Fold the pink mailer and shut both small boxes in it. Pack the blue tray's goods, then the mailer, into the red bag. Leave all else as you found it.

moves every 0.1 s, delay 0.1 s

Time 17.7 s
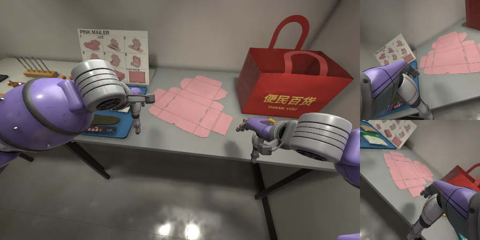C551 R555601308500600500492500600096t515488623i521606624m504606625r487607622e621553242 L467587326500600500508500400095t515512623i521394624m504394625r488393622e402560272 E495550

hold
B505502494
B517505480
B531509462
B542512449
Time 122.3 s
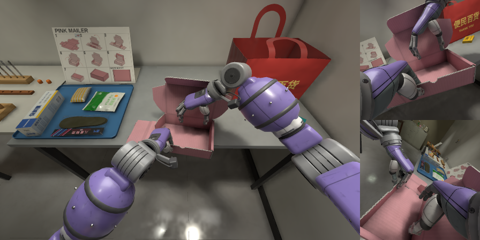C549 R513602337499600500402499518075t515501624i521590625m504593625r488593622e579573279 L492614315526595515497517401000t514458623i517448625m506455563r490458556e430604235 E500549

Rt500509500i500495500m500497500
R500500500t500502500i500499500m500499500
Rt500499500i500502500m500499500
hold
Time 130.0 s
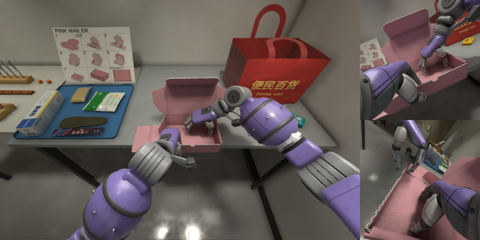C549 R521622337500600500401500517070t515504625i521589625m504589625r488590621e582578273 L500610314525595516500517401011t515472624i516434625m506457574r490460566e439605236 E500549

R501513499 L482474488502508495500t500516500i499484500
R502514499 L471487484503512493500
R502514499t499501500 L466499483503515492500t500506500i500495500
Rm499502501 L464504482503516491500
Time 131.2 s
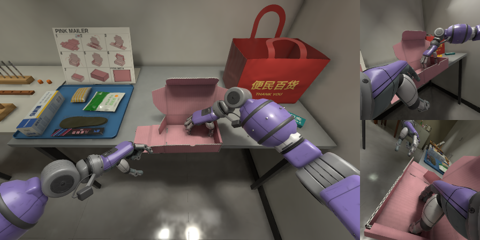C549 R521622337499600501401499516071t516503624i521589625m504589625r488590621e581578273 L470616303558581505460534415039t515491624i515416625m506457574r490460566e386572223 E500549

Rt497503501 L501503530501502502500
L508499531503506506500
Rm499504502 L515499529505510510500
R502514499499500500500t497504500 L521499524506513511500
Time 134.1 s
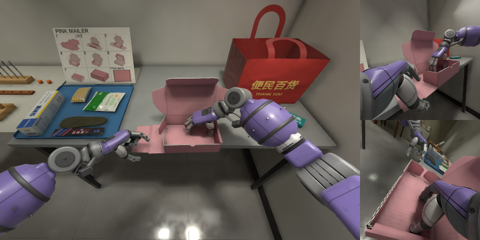C549 R521622337499600501401499516070t515504624i521590625m504589625r488590621e582579273 L465615315566575507466538414039t515491624i515416625m506457574r490460566e389576229 E500549

L497499495496491485500
L497499495496491485500
L497500494496490485500
L497500494496490485500
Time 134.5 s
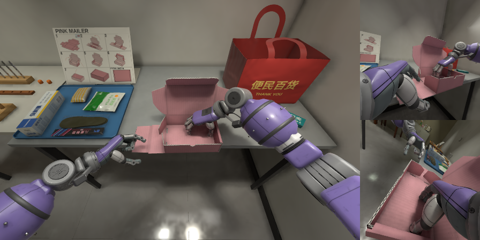C549 R521622337499600501401499516070t515504624i521590625m504589625r488590621e582579273 L464614312580559513488538408039t515491624i515416625m506457574r490460566e393581219 E500549

L498501494495491485500
Rt496504500m499507501 L498503493495490485500
L500507491496490486500
L502513489496490486500
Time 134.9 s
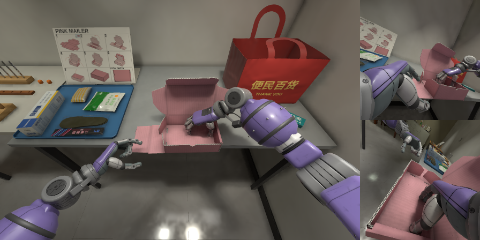C549 R521622337499600501401499516070t515504624i521590625m504589625r488590621e582579273 L463614309588541523510531406039t515491624i515416625m506457574r490460566e402588208 E500549

L504519487496490485500
L505521487496491485500
L510526490496492488500
L517535495497494492500e541514496
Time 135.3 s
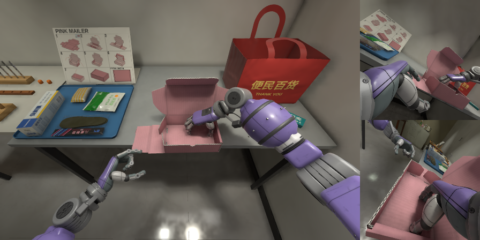C549 R521622337499600501401499517070t515504624i521590625m504589625r488590621e582579273 L465621303591523534529521407039t515491624i515416625m506457574r490460566e420595196 E500549

L518534505499497495500e532514509
L513523518
Rt497504500 L506510523
L501498519500501503500
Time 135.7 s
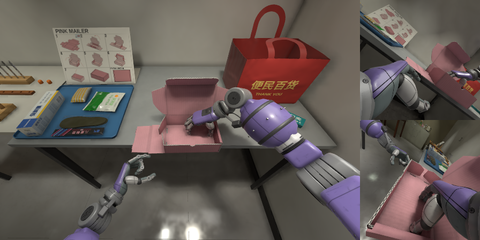C549 R521622337499600501401499517070t515504624i521590625m504590625r488590621e582579273 L471632307591517537534518408039t515491624i515416625m506457574r490460566e433601198 E500549

L499490512501503505500
L499486507502505507500
L499485504502507509500
L498485503503509512500
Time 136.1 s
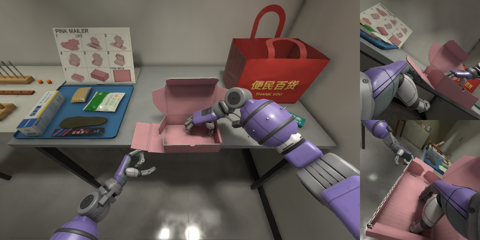C549 R521622337499600501401499517070t515505624i521590625m504590625r488590621e582579273 L471628311591524533528523407039t515491624i515416625m506457574r490460566e428601203 E500549

L499486504504511514500i500499500
L500487505505512513500
Rt496504501 L501487505505513513500
L503486505505513513500
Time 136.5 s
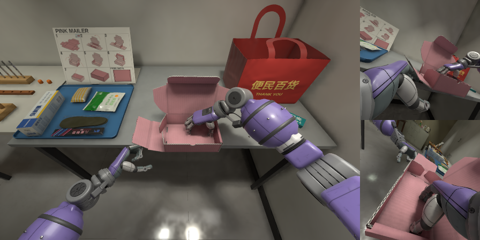C549 R521622338498600501401498517069t514505624i521589625m504589625r488590621e582579273 L470623311589540521508532405038t515491624i513417625m506457574r490460566e414597209 E500549

L504485505506513513500i503498500e471484524
Rt500501500i501501501 L505485505508514512500i504496500e476485524
Rt502498500 L506484507509514512500i504494500e482487524
Rt503497500m499510502 L507483507509514512500i504491501e486489523
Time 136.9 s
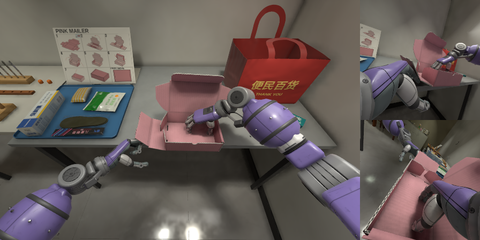C549 R521621338495600502402494516064t512508625i521587625m504587625r488590621e583579272 L469619313583555510484539409035t515491624i513422625m506457574r490460566e402590218 E500549

Ri501504501 L509482508509514511500i504488501
Rt502498499i501506500m500508501 L508480509511514511500i505485501
Ri501508500 L510479510511513510500i505480500
Ri501510500m501508501 L513479511511513509500i505476500
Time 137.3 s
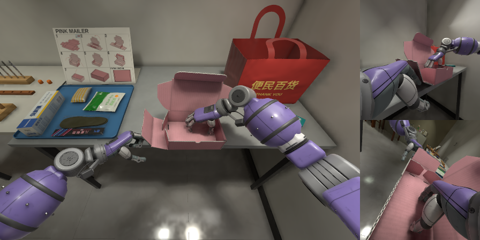C549 R522619339493600503402493517066t515505625i521583625m503589625r488590621e583579272 L470615315573568504462545419032t515491624i515430625m506457574r490460566e397586227 E500549

Ri501511501 L514482510510511507500i505471499
R501502502500500500500i501513500 L499505500497496497500i505466499
Ri501515500 Li505460499
Ri501511499 Li504472496
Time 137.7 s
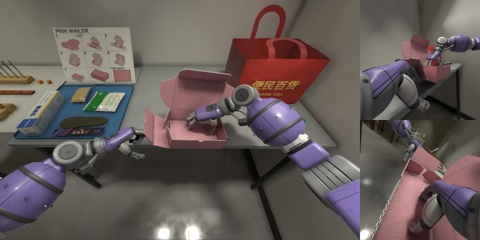C549 R522617339489599504402489517074t515504624i521592625m504594626r488590621e584578271 L469614315570571503458545422041t515491624i519411625m506457574r490460566e396584229 E500549

Ri500498500 Li501487497
Ri500494500m501500500 Li500495499
Ri499493500m501499500 Li499501500
Ri499494501m501498500 Li498506501
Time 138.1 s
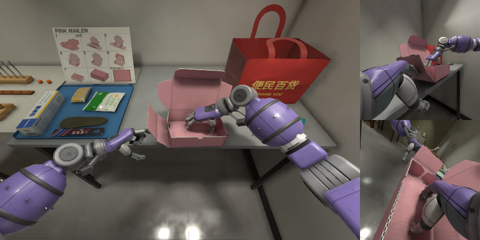C549 R522619339492600503402491517075t515504624i522593625m504596626r488590621e583578271 L470613315571571503458546422048t515491624i519398623m506457574r490460566e396584229 E500549

Ri499495501m500497500 Li498508501
Rm500496500 Li498508502
Ri500499500 Li499507501
Ri500501499m500496499 Li499506501
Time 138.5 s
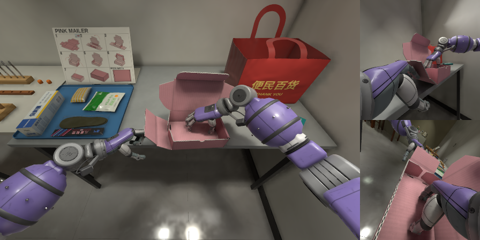C549 R522619339492600503402492517071t515504624i521588626m505592626r488590621e583578271 L470613315571571503458546422042t515491624i516409625m506457574r490460566e396584229 E500549

Li499505500
Ri500502500 Li499504500
hold
Li500501500
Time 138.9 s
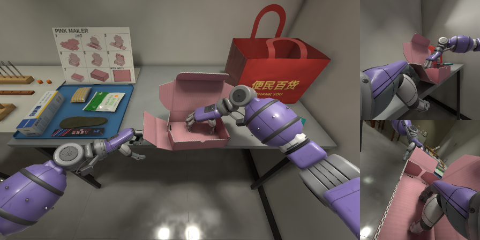C549 R522619339493600503402492517070t515504624i521589625m505589625r488590621e583578271 L470613315571571504458546422039t515491624i515416625m506457574r490460566e396584229 E500549

R500502500499500499500i501500500 L501502500
R499504501 L503504501499500499500
R499506501499500498500 L504504501
R500507500499500497500 L504504501500500499500i500498500
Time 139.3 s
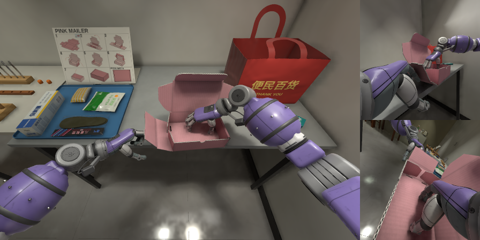C549 R522620339494600502402493517070t515504624i521589625m505589625r488590621e582578272 L471614315571570503458546421038t515491624i515418625m506457574r490460566e397585229 E500549

R500507500 L503504501
R499507501499500498500 L503504501500499499500i500497500
R499507501499500497500m499501500 L504505502500499499500
R500508501499500497500i499500500 L504505502500500499500i500496500
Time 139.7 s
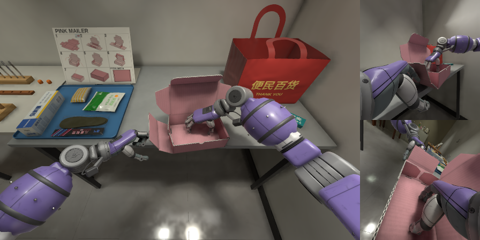C549 R521622339498600500401497517071t516503624i522589625m505589625r488590621e581578273 L472616316572569504460546421038t515491624i515418625m506457574r490460566e399587229 E500549

R500509500499500498500 L504504501500500499500
R501511500499500498500t499502501m500500501 L504505501500500499500
R501512500 L504505501500500499500i501496500
R500501501500500500500m500501501 L500500501500500500500
